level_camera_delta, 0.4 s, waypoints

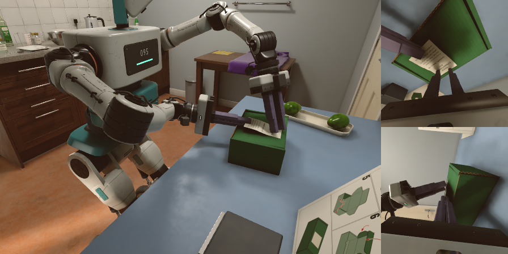R 188 331 644, 98 10 -15, -9 99 4, 0. L 275 328 603, 23 91 -35, 83 1 55, 26. Base. Camera 438, 0 48 88, 100 -1 0

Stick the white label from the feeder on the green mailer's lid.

R500499500500499500499 L500509500499501500500 B500500500
